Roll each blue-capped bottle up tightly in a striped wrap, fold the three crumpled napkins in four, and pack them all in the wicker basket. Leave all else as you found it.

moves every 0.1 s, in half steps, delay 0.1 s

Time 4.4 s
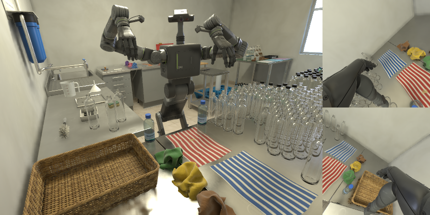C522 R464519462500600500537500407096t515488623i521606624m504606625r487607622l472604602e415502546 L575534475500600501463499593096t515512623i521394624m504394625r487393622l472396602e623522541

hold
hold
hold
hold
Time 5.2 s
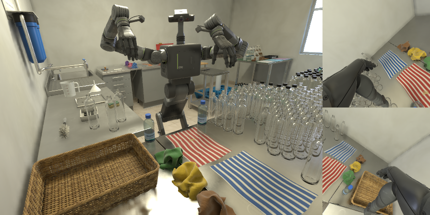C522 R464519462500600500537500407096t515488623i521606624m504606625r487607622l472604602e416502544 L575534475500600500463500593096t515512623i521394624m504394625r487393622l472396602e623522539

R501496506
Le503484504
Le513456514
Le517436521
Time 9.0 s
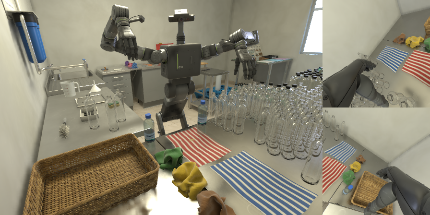C522 R464519462500600500537500407096t515488623i521606624m504606625r487607622l472604602e416502544 L608552485500600500488500599096t515512623i521394624m504394625r487393622l472396602e656508570

hold
L503496504
hold
hold
hold
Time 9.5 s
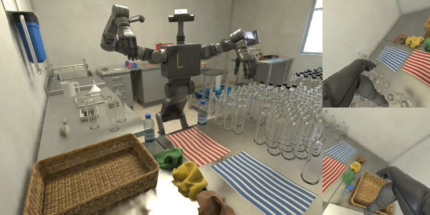C522 R464519462500600500537500407096t515488623i521606624m504606625r487607622l472604602e416502544 L608552485500600500488500599096t515512623i521394624m504394625r487393622l472396602e656508571

hold
R502494500498500498500
R501488496491500498500
R500478490485500497500
R499470486478502494500
R500460482472502493500
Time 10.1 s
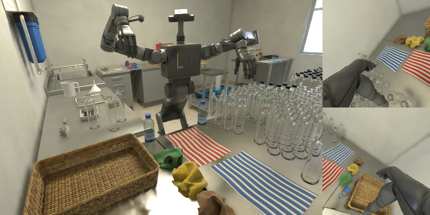C522 R464516460502600493537493407096t515488623i521606624m504606625r487607622l472604602e415503544 L608552485500600500488500599096t515512623i521394624m504394625r487393622l472396602e656508571

R500450480467502490500
R500438478461500489500
R498426478454500487500e487534507
R496416480450502486500e488538502
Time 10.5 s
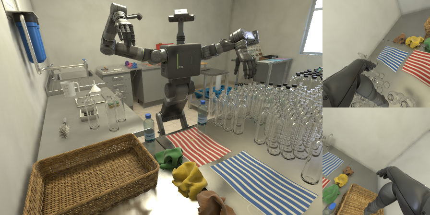C522 R464506455508595470535469412096t515488623i521606624m504606625r487607622l472604602e413508545 L608552485500600500488500599096t515512623i521394624m504394625r487393622l472396602e656508571

R497410484447502482500e488544500
R500412488447502480500e491546494
R504428489454502475500e494548489
R513460483467500468500e496546489 L502500502
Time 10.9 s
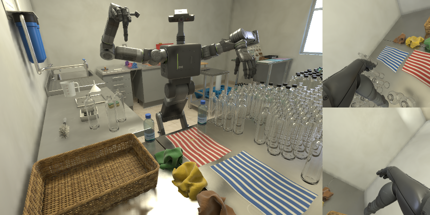C522 R463488450519576438527436428096t515488623i521606624m504606625r487607622l472604602e411515545 L608551485500600500488500599096t515512623i521394624m504394625r487393622l472396602e656508571

R524494477483498465500e499540486
R533520473494496462500e501536484
R543532473503494463500e504534481
R552534475505490462500e503532477
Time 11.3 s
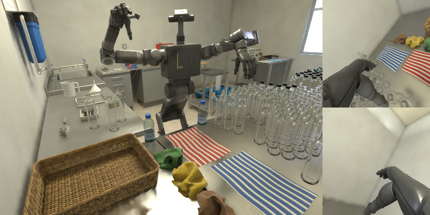C522 R469487445537563431510424436096t515488623i521606624m504606625r487607622l472604602e411523543 L608552485500600500488500599096t515512623i521394624m504394625r487393622l472396602e656508571

R559538478507488464500e507530476
R565538479505486464500e509528476
R569542478507486466500e511524473 Le498498500
R571548478508484470500e512524471
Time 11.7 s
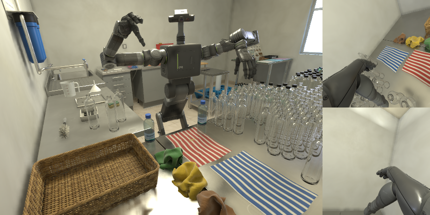C522 R481495440557553438497426433096t515488623i521606624m504606625r487607622l472604602e412530538 L608552485500600500488500599096t515512623i521394624m504394625r487393622l472396602e656508571

R573552477509482474500e514518471 Le498498500
R577564478509482476500e516518470
R583560485510480478500e518516466
R589566494512478479500e518512468
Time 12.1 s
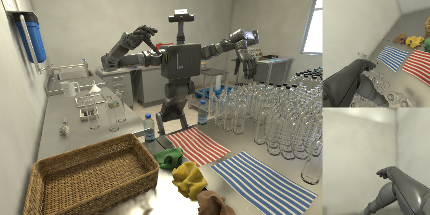C522 R496506436573545449492431428096t515488623i521606624m504606625r487607622l472604602e415534532 L608552485500600500488500599096t515512623i521394624m504394625r487393622l472396602e656508571

R590562502511476484500e520508467
R597564513511474485500e523504465
R596562519512472487500e525502464
R593562528514470489500e522500469
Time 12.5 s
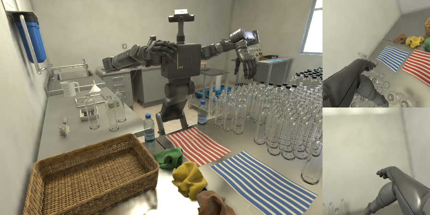C522 R515519437586539466497438422096t515488623i521606624m504606625r487607622l472604602e420536525 L608552485500600500488500599096t515512623i521394624m504394625r487393622l472396602e656508571

R591564537514470491500e522492469
R586564544517468493500
R582564551517468494500
R572564553518468498500
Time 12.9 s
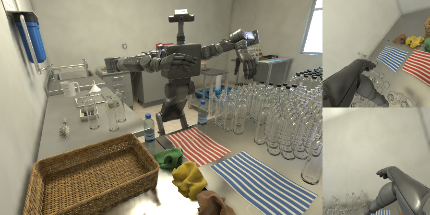C522 R533532444593536490511446416096t515488623i521606624m504606625r487607622l472604602e425535518 L608552485500600500488500599096t515512623i521394624m504394625r487393622l472396602e656508571

R564564556516470501500
R554560556517470503500e522480477
R547566560520470506500
R536560558520472508500
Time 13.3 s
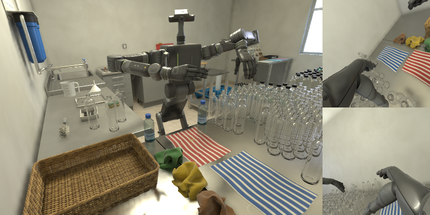C522 R546545456592536514529457415096t515488623i521606624m504606625r487607622l472604602e430532513 L608552485500600500488500599096t515512623i521394624m504394625r487393622l472396602e656508571

R528558558520474508500
R519556555518476511500
R511554553518478511500
R504550548516480511500
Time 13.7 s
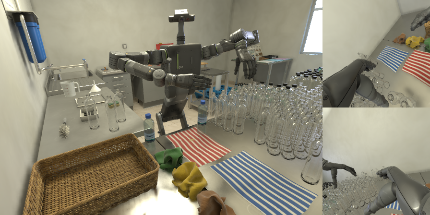C522 R550557468586538535546471416096t515488623i521606624m504606625r487607622l472604602e434527510 L608552485500600500488500599096t515512623i521394624m504394625r487393622l472396602e656508571

R499546545517480513500
R494540540515482513500
R491536535515486513500
R490534531513488512500
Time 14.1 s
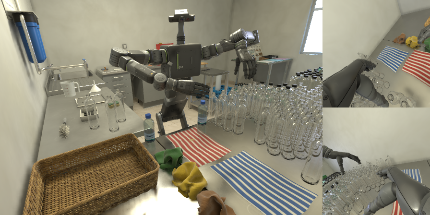C522 R549567476577540549559485420096t515488623i521606624m504606625r487607622l472604602e436523508 L608552485500600500488500599096t515512623i521394624m504394625r487393622l472396602e656508571

R489528527512490510500e515478493
R488522523510490510500e509480496
R489518518508492509500e509482496
R491514516506494507500
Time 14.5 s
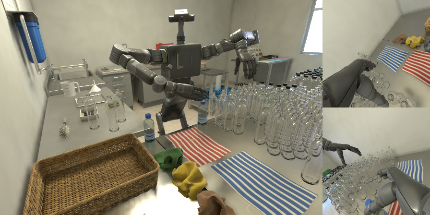C522 R547572481571540558565496424096t515488623i521606624m504606625r487607622l472604602e438520507 L608552485500600500488500599096t515512623i521394624m504394625r487393622l472396602e656508571

R495508513505496505500
R496504509
hold
hold
